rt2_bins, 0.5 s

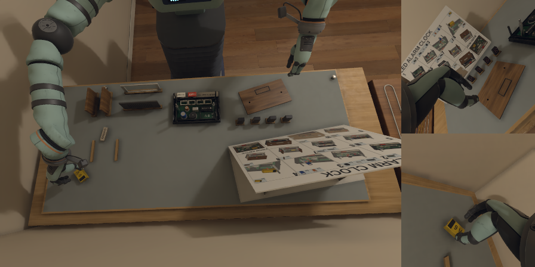R 756 -406 59, 0 0 -100, 64 -77 0, 37, tips 13 15 105, 18 64 105, 4 65 105. L 466 324 135, 0 -1 -100, -100 9 0, 9, tips 13 -24 104, 13 -54 105, 5 -36 62. Base. Camera 813 46 682, -27 -3 -96, 5 100 -5

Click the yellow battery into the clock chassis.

0 128 128 125 128 128 128 137 128 128 128 128 128 128 128 128 128 128 128 128 128 128 128 227 128 128 128 128 128 128 128 128 128 128 128 128
